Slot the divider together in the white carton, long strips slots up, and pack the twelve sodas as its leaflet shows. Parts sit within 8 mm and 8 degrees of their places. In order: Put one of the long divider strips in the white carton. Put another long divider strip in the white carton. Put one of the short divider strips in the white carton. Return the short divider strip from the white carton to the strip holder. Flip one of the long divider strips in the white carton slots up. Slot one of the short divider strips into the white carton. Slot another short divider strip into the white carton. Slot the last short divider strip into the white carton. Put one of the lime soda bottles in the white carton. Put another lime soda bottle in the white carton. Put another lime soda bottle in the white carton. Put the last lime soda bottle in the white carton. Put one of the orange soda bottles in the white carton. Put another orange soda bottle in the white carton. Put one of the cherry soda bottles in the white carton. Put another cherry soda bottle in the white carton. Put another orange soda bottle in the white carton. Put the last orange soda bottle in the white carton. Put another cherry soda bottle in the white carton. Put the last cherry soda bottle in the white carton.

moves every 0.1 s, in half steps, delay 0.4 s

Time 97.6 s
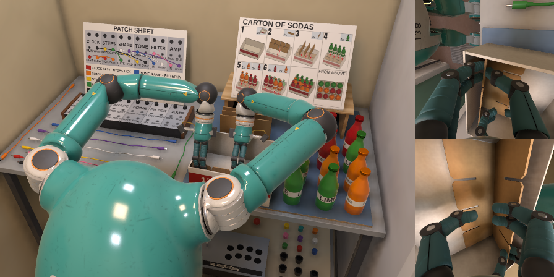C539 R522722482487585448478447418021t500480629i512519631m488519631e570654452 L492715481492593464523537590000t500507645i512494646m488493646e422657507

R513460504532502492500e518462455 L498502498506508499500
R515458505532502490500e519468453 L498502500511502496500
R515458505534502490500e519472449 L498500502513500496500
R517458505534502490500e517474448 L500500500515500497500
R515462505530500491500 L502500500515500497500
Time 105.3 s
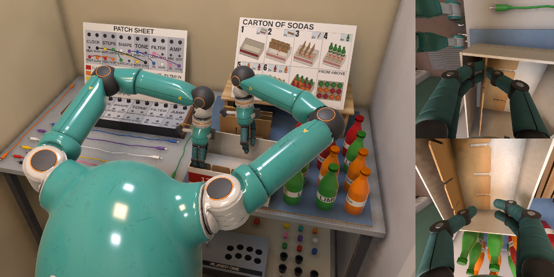C539 R530705492509598481528516595027t500482645i512523647m488530647e573649446 L492714482496599488528513595000t500508645i512494646m488493646e422649506

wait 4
R500516500 L501500504
R500532500 L503500509
R500542500498500500500 L503500509
R500546502 L503500509
R498548502 L503502507
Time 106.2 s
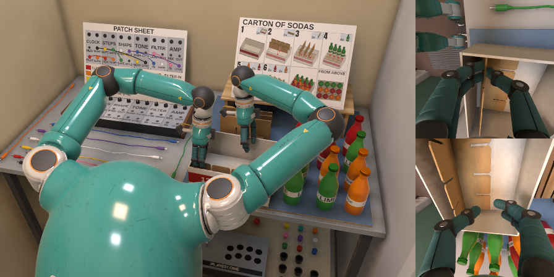C539 R530705492509598481528516595029t500484645i512523647m488537647e573650446 L492714482496599488528513595000t500508645i512494646m488493646e422649506

R498546500 L501504504
R500546500 L500506502
R500544502 L500508500
R500538502 L498508498
R500530500 L497508493
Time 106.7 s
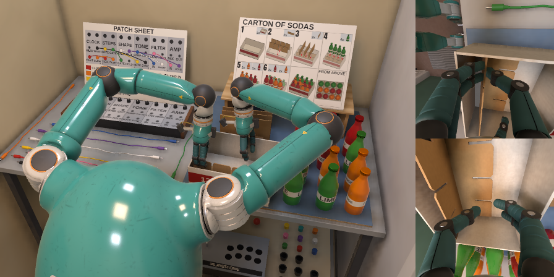C539 R529717492509598480528517595029t500484645i512523647m488537647e573655447 L493714484496599488528513595000t500508645i512494646m488493646e422649506

R500522500e500504502 L497508491
R500520500e497500504 L497508491
R500520502 L497510491
R502518500 L497510491
R502512500 L497510493
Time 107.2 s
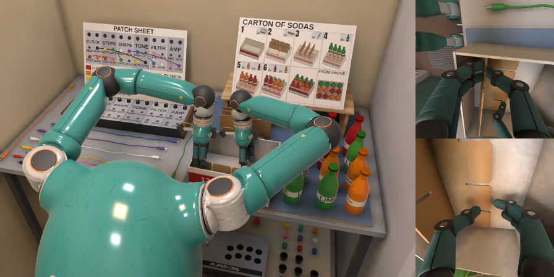C539 R529728492509598480528517595029t500484645i512523647m488537647e573659449 L493714484496599488528512595000t500507645i512494646m488493646e422649506

hold
hold
hold
R500502500 L500514500
R500504498 L500516500
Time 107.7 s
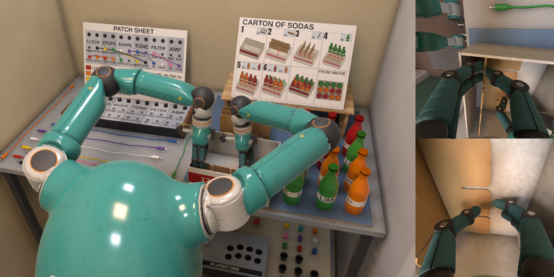C539 R529732492509598480528516595029t500484645i512523647m488537647e573660449 L493714482496599488528512595000t500507645i512493646m488493646e422649506

R500504498 L498520498
R500504500 L498522498
R500502500
hold
hold
hold
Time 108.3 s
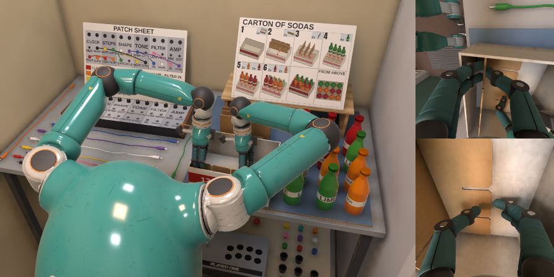C539 R529733492509598481528516595029t500484645i512523647m488537647e573660449 L493715482497599488528512595000t500507644i512493646m488493646e422649506

hold
R502500502
hold
hold
hold
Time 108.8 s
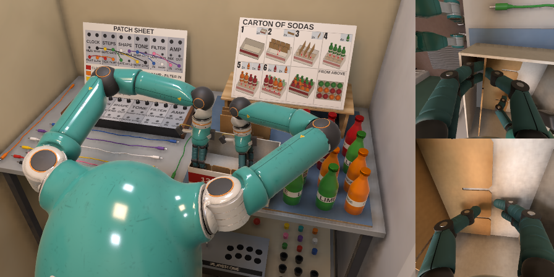C539 R529733491509598480528516595029t500484645i512523647m488537647e574661449 L493715482497599488528512595000t500507644i512493646m488493646e422649506

hold
R502502500
hold
R502504500
hold
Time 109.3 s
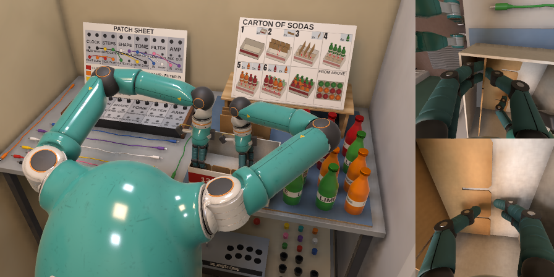C539 R529733492509598480528516595029t500484645i512523647m488537647e573661449 L493715482497599488528512595000t500507644i512493646m488493646e422649506

hold
R502502502
R502504500
hold
hold
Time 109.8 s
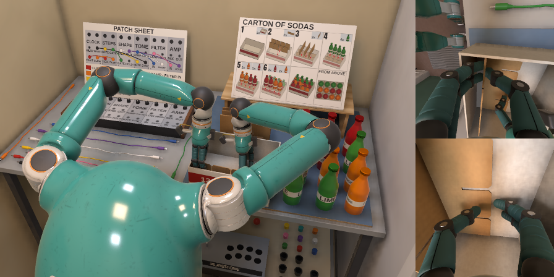C539 R529733491509598480528516595029t500484645i512523647m488537647e574661449 L493715482497599488528512595000t500507644i512493646m488493646e422649506

R500502500i500501501
R499502496
R499502494
R499502492i500500501
R497502491i500499500
R497502493i500498500
R499502496i500497499
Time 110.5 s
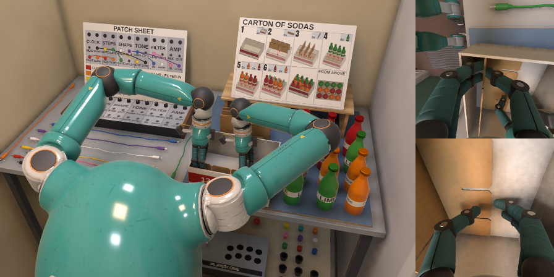C539 R529733491509598481528516595029t500484645i512524647m488537647e574661448 L493715482497599488528512595000t500507644i512493646m488493646e422649506

R500502498i500496499
hold
Ri500497499
hold
R500502498i500498499
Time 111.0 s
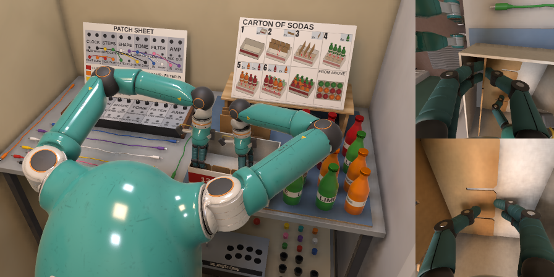C539 R529733489509598481528516595028t500484645i512522646m488537647e574661448 L493715482497599488528512595000t500507644i512493646m488493646e422649506

Ri500499499
R499502496i500499500
hold
R500502500i500497501
Ri500495500
Ri500494500
R500504498i500493499
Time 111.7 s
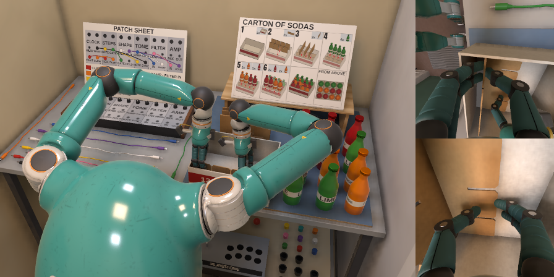C539 R528733489509598481528516595029t500484645i512525646m488537647e575660448 L493715482497599488528512595000t500507644i512493646m488493646e422649506

R501502496498500500500i500493499
hold
R500498498496500501500i500492497
R500494498i500491496
R500492498496500501500i500490496
R500492498i500490496
R498490500496498501500
R498488500494498501500i500490497
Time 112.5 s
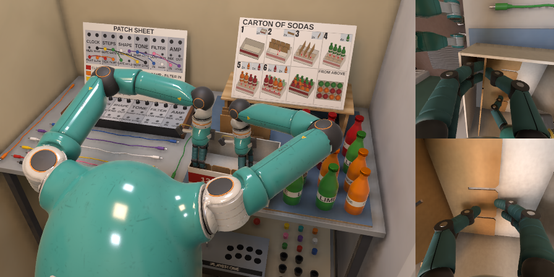C539 R528732489509598480528517594029t500484645i512523647m488537647e574660448 L493715482497599488528512595000t500507644i512493646m488492646e422649506

R498488498
R502488500496500501500i500503501
R502488502495500503500i500507503
R500492502i500508503
hold
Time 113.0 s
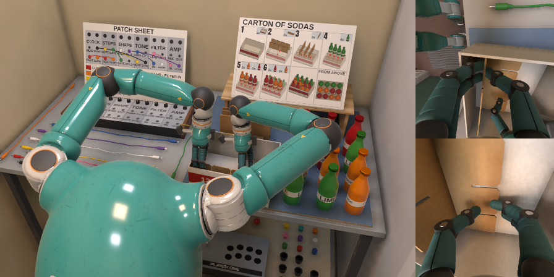C539 R528729488508597476527521594024t500484645i512514644m488537647e574659448 L493715482497599488529512595000t500507644i512493646m488492646e422649506

hold
hold
Rm500492500
hold
hold
hold
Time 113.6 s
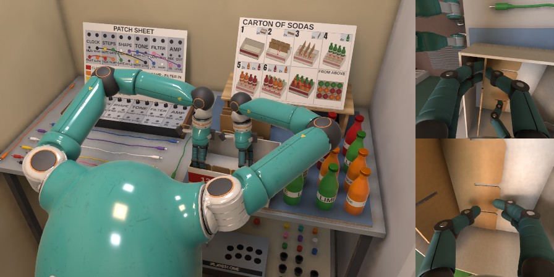C539 R528727488507596474527523593028t500484645i512522647m488537647e574659448 L493715482497599488529512595000t500507644i512493646m488492646e422649506

hold
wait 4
R509502504498502502500 L498516500
R517504505495502503500 L498512500
R524504504495502505500 L500508500
R524504504497502506500 L498504500
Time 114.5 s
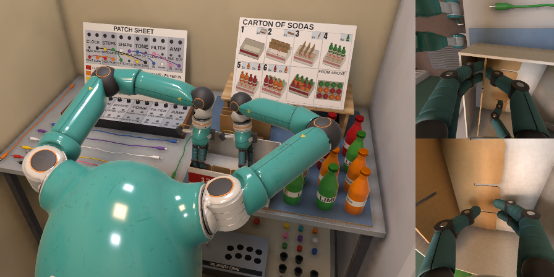C539 R528727488507596474527523593024t500484645i512522647m488530647e574659448 L493715482497599488529512595000t500507644i512493646m488492646e422649506

R522504504497502504500 L498500498
R518504503497502504500 L500498500
R510502502498502502500 L500498500
R504502501
hold
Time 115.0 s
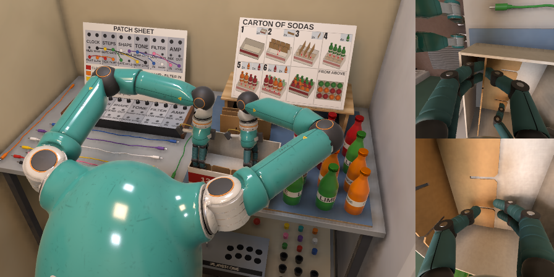C539 R534728489503596471528527592024t500484645i512522647m488530647e575660446 L492714482496599488528513595000t500507644i512493646m488492646e422649506

hold
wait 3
R498502498
hold
hold
hold
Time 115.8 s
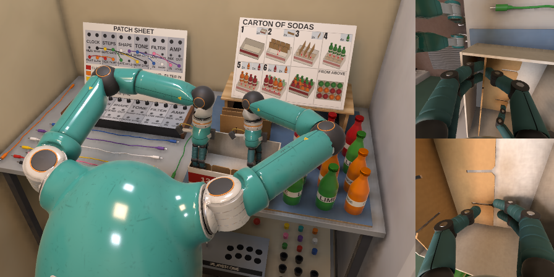C539 R535729489502595470529529591024t500484645i512522647m488530647e576660446 L492714482496599488528513595000t500507644i512493646m488492646e422649506

L502502500500500498500t500489494i500509496m500509496
L506502503t500501500i500501500m500501500
L508502503500500498500t500501500i500499500m500499500
L512502502499500496500t500502500i500497500m500497500
L516504499498500489500t500503500i500496500m500496500
L521504496496500487500t500505500i500495500m500495500
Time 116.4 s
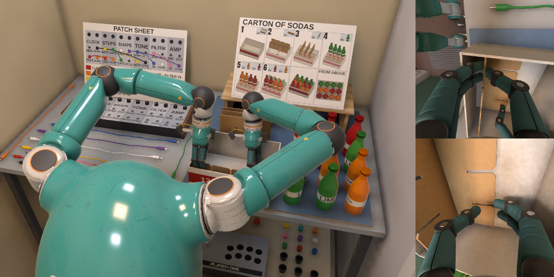C539 R535729489502595470529529591024t500484645i512522647m488530647e576661446 L493714482497599488529512595000t500508645i512493646m488492646e422649506

L523502494495500483500
L524502492495500481500t500503500i500497500
L524502492494498479500
L526500492494500479500
L523500494494500479500
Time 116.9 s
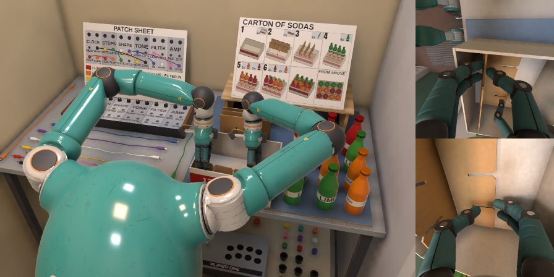C539 R535729489502595470529529591024t500484645i512522647m488530647e576661446 L497715482505599486529512595008t500513645i512488646m488487646e421651507

L521502494495500483500t500501500
L513502496496500489500
L504500499499500496500
L500500500
hold
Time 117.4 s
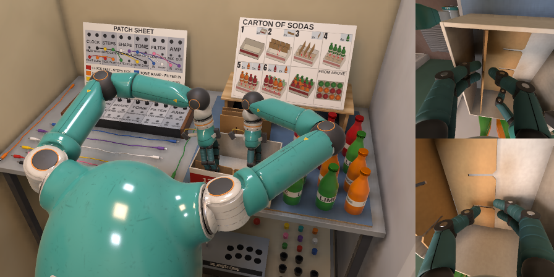C539 R535729489502595470529529591024t500484645i512522647m488530647e576661446 L505715480524595481531511594012t500515645i512486646m488486646e417656509

Lt500497500i500503500m500504500
L500502498t500496500i500504500
L498502498t500496500i500504500m500505500
L499500496t500496500i500504500m500505500
Lt500496500i500504500m500505500
Lt500496500i500504500m500505500
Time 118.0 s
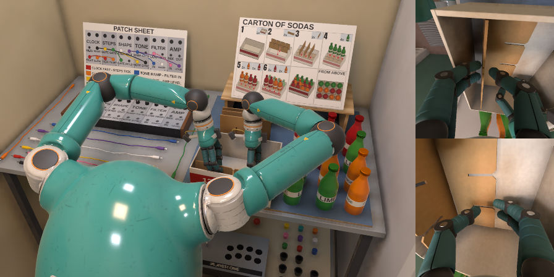C539 R535729489502595470529529591024t500484645i512522647m488530647e576661446 L506715479527594480532511594010t500514645i512487646m488487646e417656509

Lt500501500i500505500m500501500
Lt500492496i500506497m500507497
Lt500482490i500512493m500514492
Lt500474485i500517490m500519490
Lt500476486
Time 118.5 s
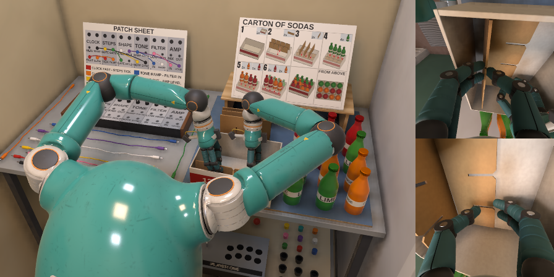C539 R535729489502595470529529591024t500484645i512522647m488530647e576661446 L506715479527594480532511594001t500510646i512492647m488493647e417656509

hold
hold
L498500500500498500500
L498500498500496500500
L500500498500496500500
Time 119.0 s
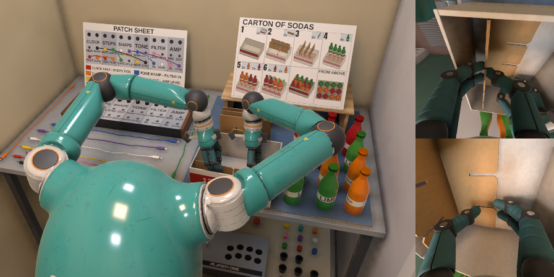C539 R535729489502595470529529591024t500484645i512522647m488530647e576661446 L506715479527594480532511594000t500508644i512494646m488494646e417656509

L500500500500496500500
L500500500500496500500
L500500500500496500500
hold
hold
hold
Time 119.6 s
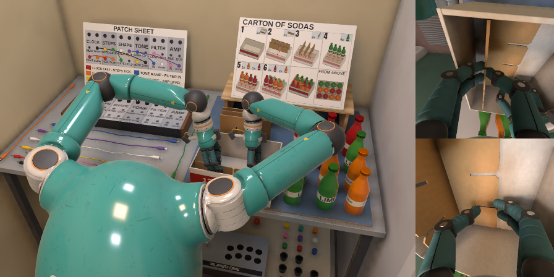C539 R535729489502595470529529591024t500484645i512522647m488530647e576661446 L505715478528594481529511595000t500508644i512494646m488494646e417656509

R501502504504498499500 L500500498
R501506508509496497500 L499500496500502500500
R501510506 L499500496500504500500
R501510504504498499500 L498502498
R502510502 L500504498
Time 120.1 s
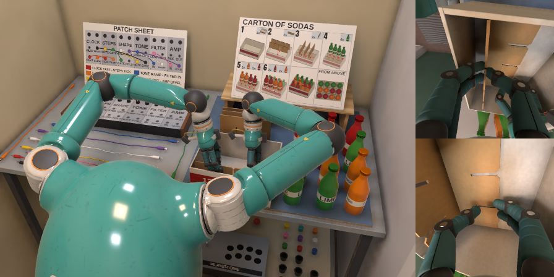C539 R535729489502595470529528592024t500484645i512522647m488530647e576661446 L505715478528594481527511596000t500508644i512494646m488494646e417655509

R500510500 L500506498
L500510500
L498512500
L498516498
L498518498
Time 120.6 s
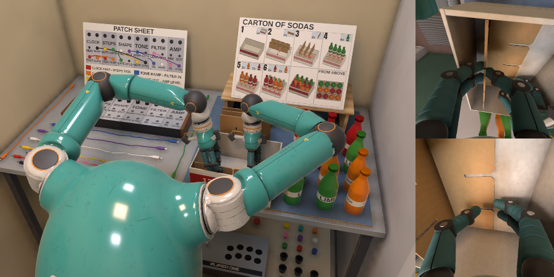C539 R535731491504597475527524593024t500484645i512522647m488530647e576661446 L505715478528594481529511595000t500508644i512494646m488494646e417656509

L498522498
L498524498
hold
hold
hold
hold
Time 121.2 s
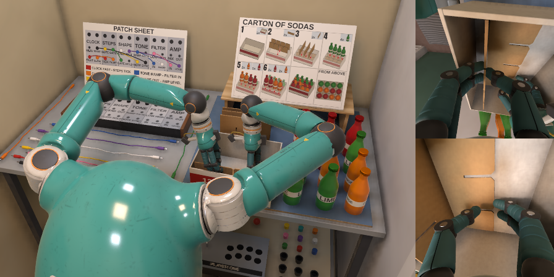C539 R535732490504597475527524593024t500484645i512522647m488530647e576662446 L505715478529594480529511595000t500507644i512494645m488494646e416656509

R502500502
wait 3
L498516498
L498510498
L498504498
L498500498
L500498500504502501500
L500496500506502499500
hold
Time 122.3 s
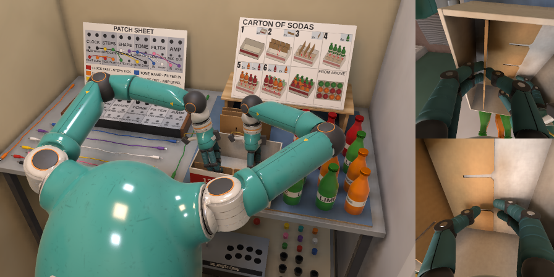C539 R535732491504597475527524593024t500484645i512522647m488530647e576662446 L505715478528594480529511595000t500508644i512494645m488494646e417656509

hold
L500502500
L500506500
L500512500
R500500500 L500514500
